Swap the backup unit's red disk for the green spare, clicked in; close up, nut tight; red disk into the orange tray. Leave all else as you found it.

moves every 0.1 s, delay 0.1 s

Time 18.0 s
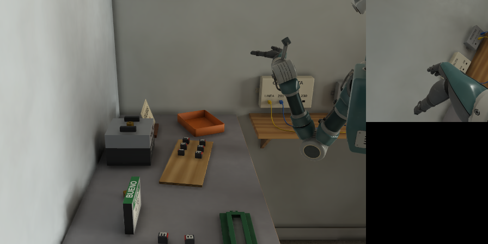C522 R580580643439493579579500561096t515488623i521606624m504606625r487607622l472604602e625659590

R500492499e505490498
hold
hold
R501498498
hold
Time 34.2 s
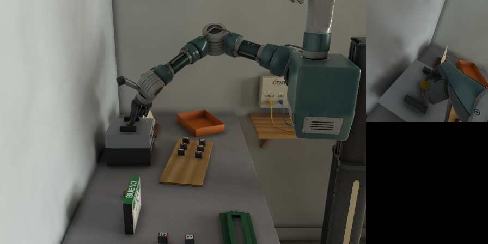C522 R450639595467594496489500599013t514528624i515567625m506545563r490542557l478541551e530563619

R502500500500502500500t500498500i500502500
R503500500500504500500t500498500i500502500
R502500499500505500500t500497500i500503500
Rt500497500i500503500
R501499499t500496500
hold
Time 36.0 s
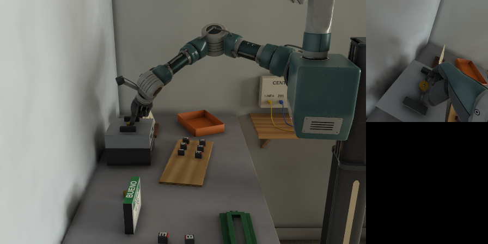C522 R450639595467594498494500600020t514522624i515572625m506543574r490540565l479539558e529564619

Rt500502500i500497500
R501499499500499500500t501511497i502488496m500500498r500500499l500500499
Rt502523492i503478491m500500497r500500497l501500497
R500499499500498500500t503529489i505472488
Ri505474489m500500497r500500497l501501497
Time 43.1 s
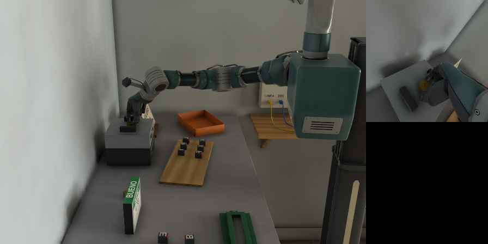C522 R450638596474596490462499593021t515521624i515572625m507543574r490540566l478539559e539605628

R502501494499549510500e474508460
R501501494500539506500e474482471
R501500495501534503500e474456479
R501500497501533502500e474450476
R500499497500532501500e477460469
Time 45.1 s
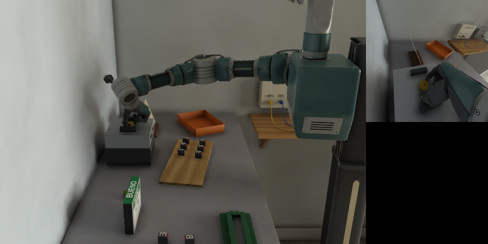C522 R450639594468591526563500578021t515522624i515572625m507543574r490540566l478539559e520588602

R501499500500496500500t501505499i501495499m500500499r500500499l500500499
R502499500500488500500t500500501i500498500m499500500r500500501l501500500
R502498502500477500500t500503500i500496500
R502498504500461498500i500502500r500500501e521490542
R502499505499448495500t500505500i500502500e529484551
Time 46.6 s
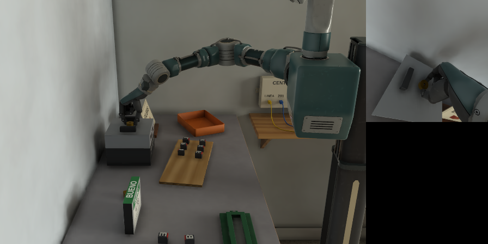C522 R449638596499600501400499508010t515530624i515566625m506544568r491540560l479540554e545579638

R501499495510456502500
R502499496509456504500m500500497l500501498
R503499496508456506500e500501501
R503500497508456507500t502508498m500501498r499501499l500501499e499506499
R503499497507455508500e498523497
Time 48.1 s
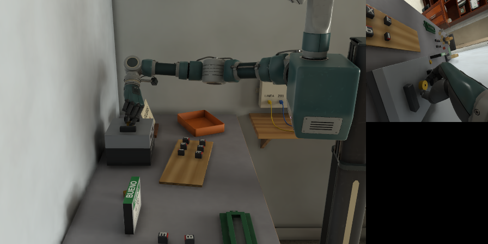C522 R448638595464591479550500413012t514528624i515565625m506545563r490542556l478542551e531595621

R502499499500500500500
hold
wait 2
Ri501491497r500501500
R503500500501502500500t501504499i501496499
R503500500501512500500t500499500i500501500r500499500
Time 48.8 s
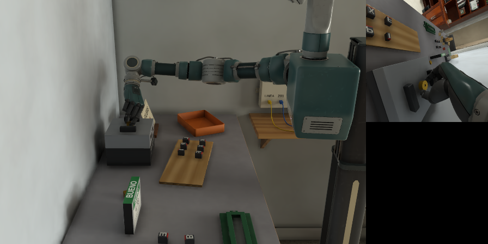C522 R448638595464591479550500414012t514528624i515565625m506545563r490543556l478542551e531595621

R503500499501526499500i500501500r500499500
R502500499501540497500t501498500i500502500
R501499497500549495500t501498500i500501500e532505531
R499498496499552493500t500496500i500502500
R498498496497551491500t500495500i500504500m500499505r500499504l501498502
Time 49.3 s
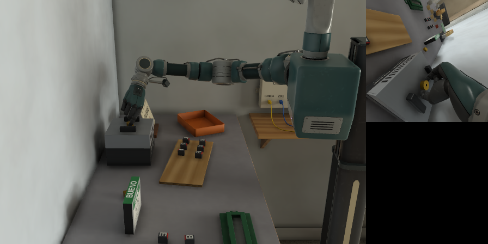C522 R449639596463593499503501400016t514526624i515569625m506545563r490542556l478542550e542599633

R498498497495550491500m500498507l501498505
R499498498493550492500t501498500m500498507r500499507l500499504
R500498499492549492500i501500500m500500506l500499506
R500499500490550493500i500499500m500500505r500499504
R500499500489550495500m500500502r500500502l500499504
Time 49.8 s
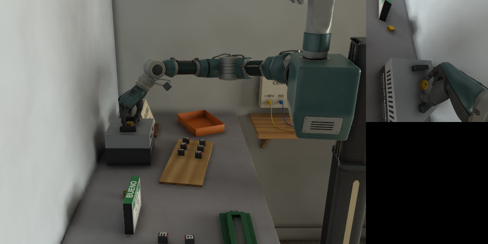C522 R449638596487598514425500434022t515522624i515573626m506543571r490541562l478540555e547595638

R500499500488552497500m500500502r500500502
R501499500487554499500
R502499500486556502500
R503499500486558505500r500500501
R504500500487560507500
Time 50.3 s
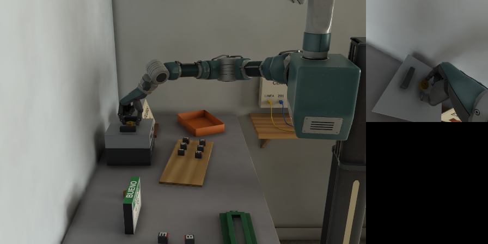C522 R449638596499600497402499521021t515521624i515573626m506543574r490540565l478539559e545597636

R505500499489561510500e483512480
R505501497491561512500e478511474
R504501495494561514500
R504502494496559513500
R503501494499550510500
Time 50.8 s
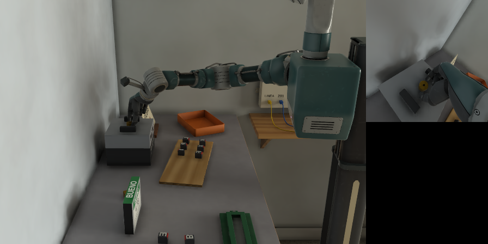C522 R450638596471595492472499596021t515522624i515573626m506543574r490540566l478539559e537604625

R502501494500540506500e474487468
R501501495501535503500e474460476
R500499497501534502500e474450474
R500499497500532501500e478461469
R500498497500525501500e484474472
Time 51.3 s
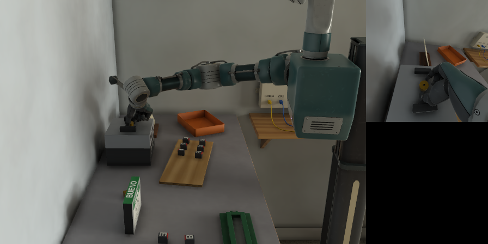C522 R450639594464591518544500590021t515522624i515573626m506543574r490540566l478539559e524594609

hold
hold
R501499500499500500500
R501500499
hold
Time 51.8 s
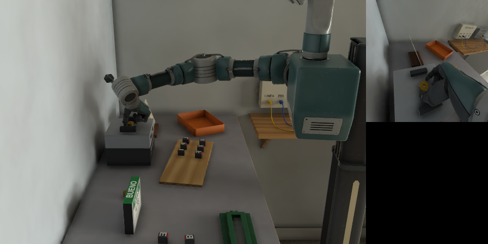C522 R450638595468591526563500578021t515522624i515573626m506543574r490540566l478539559e520587603

Rt500505500i500494500
R501499498500499499500t500510500i500489500
R501500498500498499500t500504499i500495499r500500499
Rt500499500i500498500r499500500
R501500499500493500500t500502499i501495499
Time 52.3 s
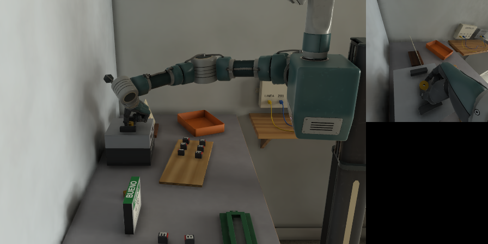C522 R450639594468592525562500578013t515527625i515566626m506543574r490540566l478539559e520588602

R502499500500483500500t500507499i501491498m500500498r500500499l501500499
R502499502500468499500t501512498i502487497m500500497r500500497l501501497
R501499504499453497500t501511498i502487497m500500497e525487548
R500498505499443492500m500500497r500500497e531484551
R499498504500439488500i502487496m500500497r500500497l501500498e532485546
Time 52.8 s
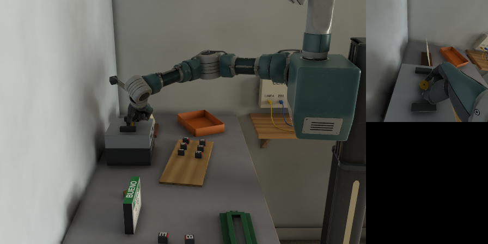C522 R450639595463592510525500597011t515529624i515565626m506544572r490540563l479540557e526585616

R497499503503439486500m500500497l500500498e531489538
R497499501506439487500m500500497r500500497l500500498
R496499499509439489500m500500497r500501497l500500498
R497499497511440491500
R498499496512443493500t500510497i502488497m500500497r500501497l500501498
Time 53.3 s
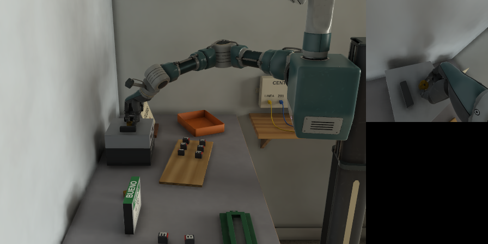C522 R450639596489599488426500568011t516528624i515565625m506544567r490540559l479540554e541580634

R499499495512446496500
R500499495512449499500
R501499495511452501500m500501498r500501499l500501499
R502499495510455502500
R502500495510456504500
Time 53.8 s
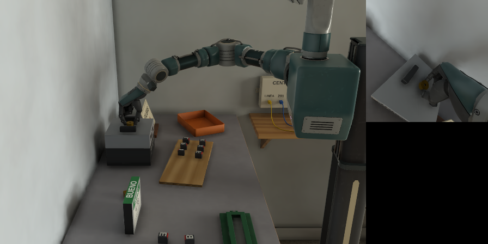C522 R449638596499600506402500480011t514529624i515566626m507544564r490541557l478541552e545580639

R503500496509456505500e500498501
R504500496508456506500e498500499
R504500497507456507500e499519498
R504500497506454509500e497539495
R504500498505452510500e493544489
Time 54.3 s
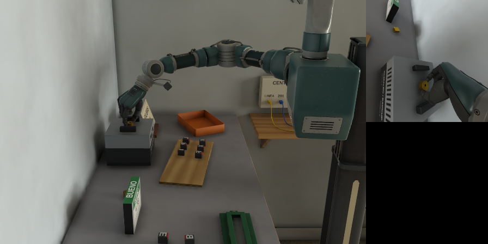C522 R448638595479597514444500417012t514528624i515565626m507545563r490542556l478542551e546583639

R504500500503450509500e485542479
R504501501501447508500e473527469
R503501501499450506500
R502500501499458503500t503511498r499501499l500500499
R502500500500472501500
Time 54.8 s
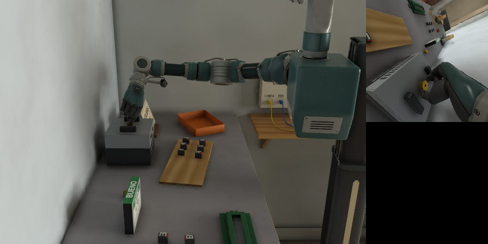C522 R448638595462592488527499404011t514528624i515564625m507545563r490542556l478542551e537598628

R502500500501487500500
hold
hold
hold
R502499499500500500500
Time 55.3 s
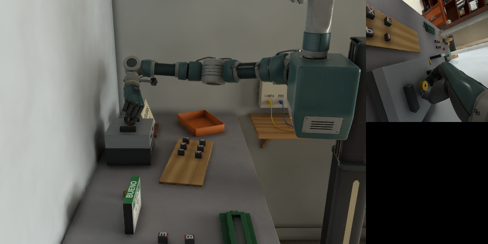C522 R448638595465591479551499414012t515527624i515564625m507545563r489543556l478542551e530595620

hold
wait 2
Rt501507498i501494498
R502500500501502500500t500501500i500499500
R502500499502513500500t500499500i500501500
R502500499501526499500t500498500i500501500
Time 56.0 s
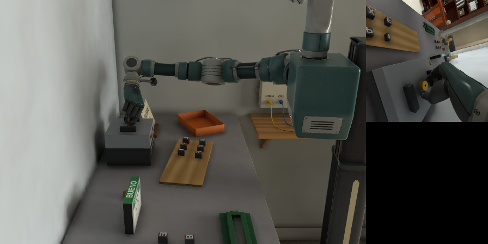C522 R448638595465591478550499414013t515527624i515564625m507545563r489543556l478542551e530595620

R503500498501539497500t500498500i500502500
R501499497501548495500t501498500i500502500
R500498496500552493500t500495500i500506500m500499503r500498502l501499502e526499525
R498498497497551491500t500496500i500507500m500499507r500499503l500499503e517492517
R498498497495550491500m500499509r500498507l501498506
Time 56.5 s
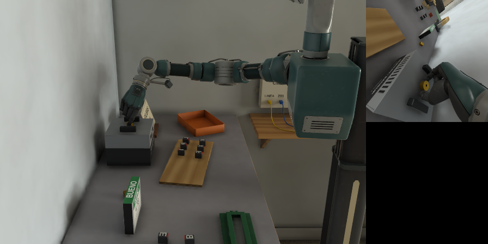C522 R449639595467594506485501401018t515524624i515569626m507544563r489542556l478541551e544599634

R499499498494549491500i500502500l500500504
R500499499492549492500i500499500m500500505l501500502
R500499500490550493500r500500502l501500502
R500499501489551495500r500500502
R500499501488552496500l500500502
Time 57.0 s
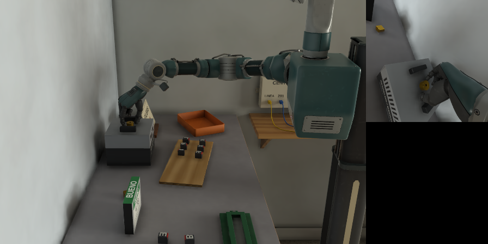C522 R449639595493599512414500448022t515521624i515573626m507543573r490540563l478540556e547596638

R501499501487553499500r500500502l500500502
R502499500487555501500
R503500500487558504500
R504500499487561507500l501499501
R505500498489562510500
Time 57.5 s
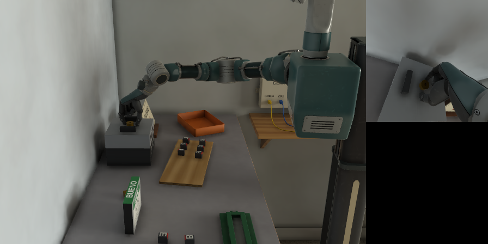C522 R449638596497600492408500540022t515521624i515573626m507543574r490540565l478540559e544599635

R505500497491561512500
R504500496494561513500e474513466
R504501495497559513500e472511460
R502500494500549509500e474507460
R501501494500538505500e476489469
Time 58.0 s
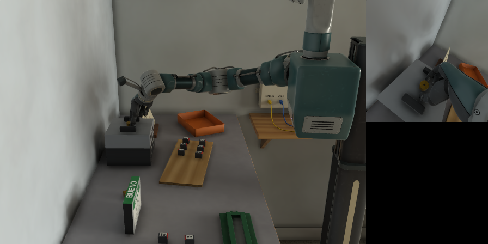C522 R450638595466594497492500600022t515521624i515573626m507543574r490540566l479539560e534606620

R501500495501532503500e475464478
R501500497501531503500e476454479
R500500497501531502500e478459472
R499499497500528501500e483470470
R500499498500517500500t501500500
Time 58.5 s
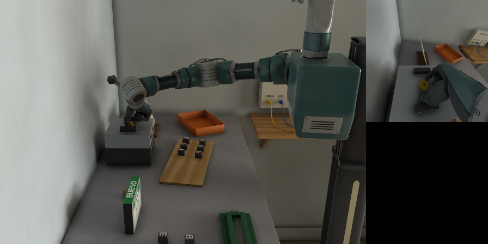C522 R450639594465591520550500586022t515521624i515573626m507543574r490540566l479539560e522592607

hold
hold
hold
hold
R500499498500499500500t500501500i500498500
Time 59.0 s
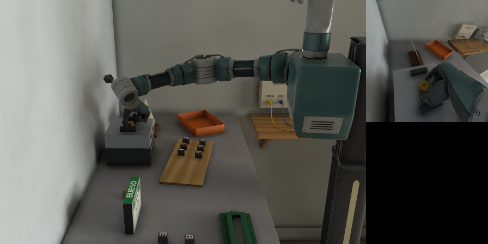C522 R450639594468591525563500578022t516521624i515573626m507543574r490540566l479539560e520588602

R500498499t500507500i500494500
R501498499500498500500t500511500i500494500
R502499499500496500500t500505500i500494500
R502499500500488500500t499501500i500494500
R502499502500477500500t499502499i500495499e511493527
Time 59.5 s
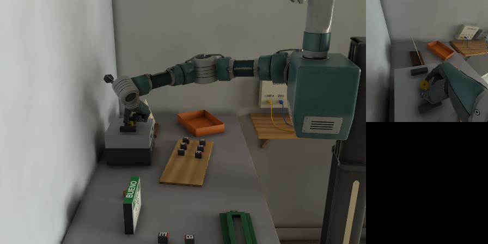C522 R450638594467592524559500581013t516528625i515568626m507543574r490540566l479539560e520588603

R502499504499461498500t500506499i501492498m500500497r500500497l500500498
R501499505499447494500t500505499i501494498
R500498504500440490500m500500497l501500497e532485549
R498498503502439487500t501506498m500500497r500500497l501501497e532486541
R497499502505439486500t501508498i501494498m500500497
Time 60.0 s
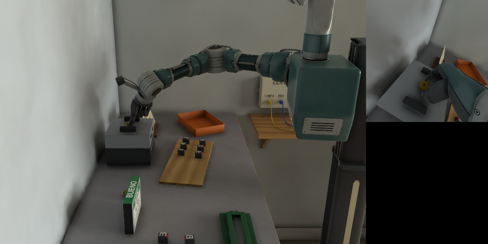C522 R450638595470595495481499598012t515528625i515566625m507543571r490540563l479539557e531583624

R497499500507439487500t500509498i501492498m500500497r500500497l501500498
R497498499510440490500t500509498i501491498m500500497r500501497l500500498
R497498498512441492500t500509497i502490497m500500497l500500498
R498499497512445495500t500509497i502489497m500500497r500501497l500500498
R499499496512449498500m500500497l500501498
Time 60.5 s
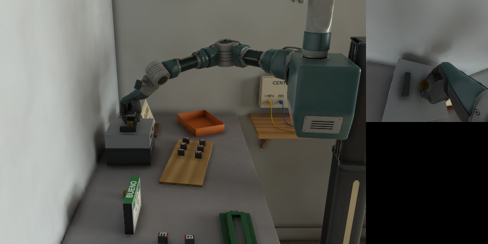C522 R449638596499600495405500532011t516529624i515566625m507544566r490541559l479540554e543580636

R500499496512451500500m500501498r500501498
R501499496511453502500
R502499496510455503500
R503499496510456505500m500501499r500501499l500501499
R503499497509456506500e501497501
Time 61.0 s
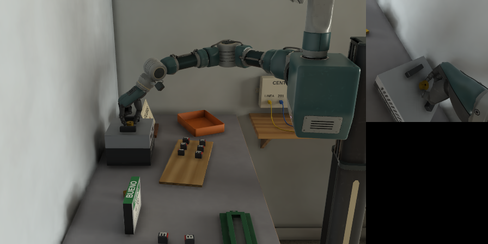C522 R449638595493599512413500451011t515529624i515566625m507544563r490542557l478541552e546581639

R503499497508456507500
R503499498507455509500t503510498e498524497
R504500498505453510500e496543493
R504500500504451510500e491545485
R503500501502449509500e479535474
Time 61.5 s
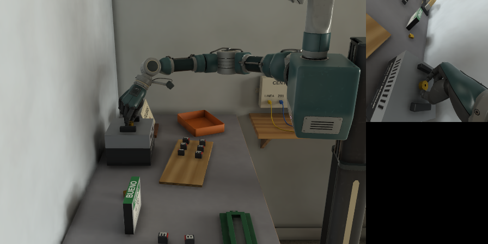C522 R448638595469595508474499403012t515528624i515565625m507545563r490543556l478542551e546589638

R503500501500448507500
R502500501500454505500
R501499501500464502500
R502499500501480500500
hold
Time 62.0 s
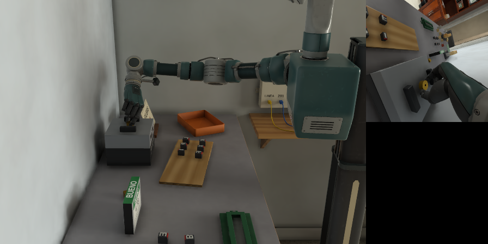C522 R448638595465591479548499412012t516528624i515565625m507545563r490543556l478542551e532596623

R502499500501499500500
hold
hold
Rt500508498i501493498
R502500499501502500500t500503499i500498499
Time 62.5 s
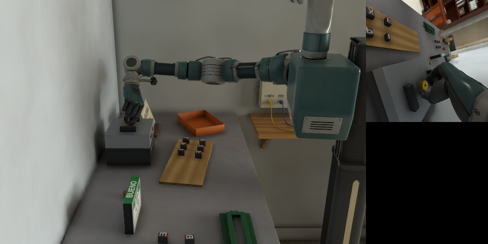C522 R448638595465591479550499414012t516528624i515565625m507545563r490543556l478542551e530595620

R502500499501512500500t500499500i500501500
R503500498501525500500t500498500i500501500
R503499498501539498500i500502500
R501498497500548495500t501498500i500502500e532505531
R499498496499551493500t500496500i500504500m500499502r500499501l500499501
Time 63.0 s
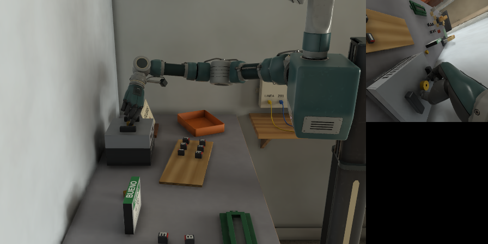C522 R449638595463593496512500401016t515526624i515568625m507545563r490543556l478542551e539599630

R498498496497551491500t500496500i500504500m500499505r500497503
R499498497495550491500m500499506r500498506l501498505
R499498498493549491500t500498500m499500506l501499503
R499499499492549492500m499500506l501499505
R499499500491550493500m500500505r500500502l500499504
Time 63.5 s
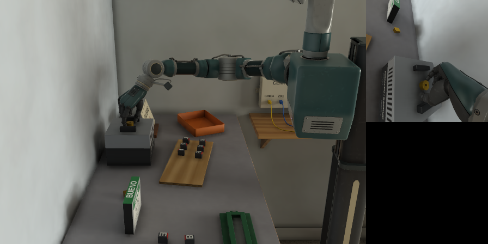C522 R449638595485598514431500428021t515522624i515573625m506544569r490540561l478540555e547596638

R500499500489551495500m500500502r500500502
R501498500488552497500i500499500m500500502r500500502
R502499501487553499500r500500502l501500501
R502499501487555501500r500500502
R503500500486558504500r500500502
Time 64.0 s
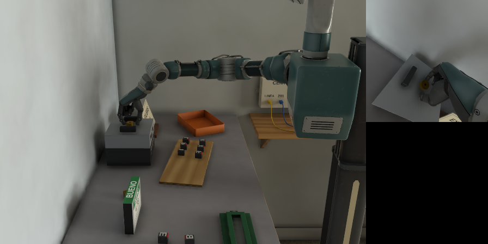C522 R449638596500600499401500511022t515521624i515573625m506544574r490540564l479539559e546596637

R503500499487560507500e487511485
R504500499489561510500
R504500497491562512500e479513474
R505501496494562513500e474513466
R504501495497559513500e472512460
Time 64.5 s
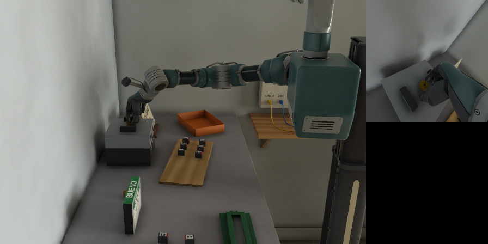C522 R450638595475596490462500592022t515521624i515573625m506544574r490540566l479539559e539602629

R503500494499550510500e473509459
R501501493500541506500e474488467
R501501494501536503500e473462473
R500498497501534502500e474452473
R500498498501532501500e478460468
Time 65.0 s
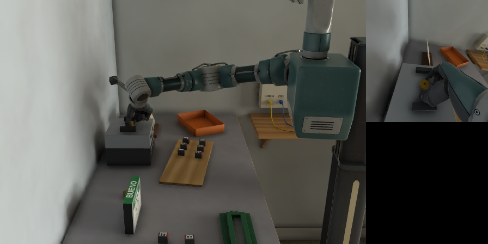C522 R450639594463592516539500592022t515521624i515573625m506544574r490540566l479539559e526599611

R500498498500524501500e485475473
hold
R501499499500503500500
hold
hold
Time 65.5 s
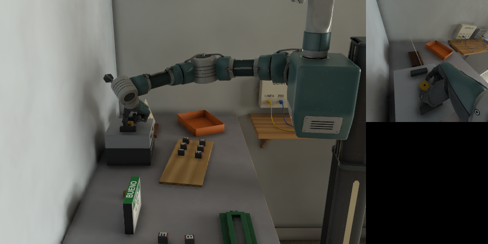C522 R450638594468591526563500578022t515521624i515573625m506544574r490540566l479539559e520587602

Ri500501500
R502500499500499500500t500505500i500495500
Rt499510500i500489500
R502499499500498500500t500503500i500497500
R501499499500496500500t500499500i500499500
R502499500500488500500t500501500i500497500
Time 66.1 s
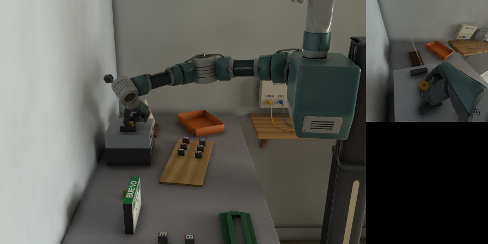C522 R450638594468591525562500579013t515527624i515566626m506544574r490540566l479539559e520587602

R502499502500477500500t501506499i501492499m500500499r500500499l500501499
R502499504499461498500t501511498i502488497m500500497r500500497l500500497e520489542
R501499504498447494500t501511497i502488496
R501498504499440490500t500510498i501490497m500500497r500500497l501500497
R499498503502439487500t499506499i500494499m500500497r500500497l501501498e532487542
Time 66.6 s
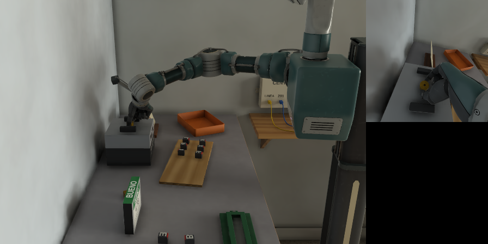C522 R450639595464593505514500599012t516527624i516565625m506544572r490540564l479539557e528584619

R498498502505439486500t499507499i501493499m500500497l501501498
R497498500508439487500t498509498i501492498m500500497r500500497l500500498
R498499499510440490500i502489497m500500497r500500497l500500498
R498499498511442492500t498510497i502487496m500500497l500500498
R498499497512445495500m500500497r500501498l500501498
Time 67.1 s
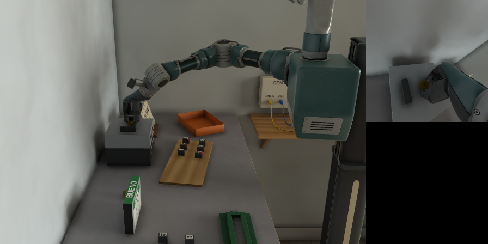C522 R450638596492599489419500559011t517529624i515566626m506544567r491540560l479540554e542579635

R499499497512448498500m500500497
R500499497512451500500r499501498
R501499497511454502500
R501499496510456503500m500501499r499501499l500501499
R502499497509457504500
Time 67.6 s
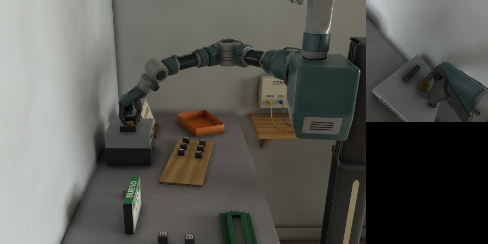C522 R449638595497600508404499472011t515529624i515566625m506544564r490541557l479541552e546580639

R502500497508457505500e500498500
R503499498508456507500r500502499
R503499498507455509500e496526496
R503501499505454510500e494545492
R502501501503452510500e489545484
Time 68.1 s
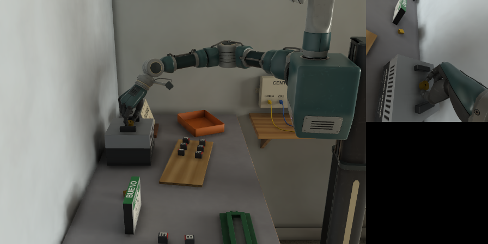C522 R449638595476596513451500413012t514528624i516565625m506545563r490543556l478542551e546584639

R502501502502448509500e478534473
R501501502501447507500
R501500501500454505500
R500499500500465502500t502511497i501488497
R500499500501480500500
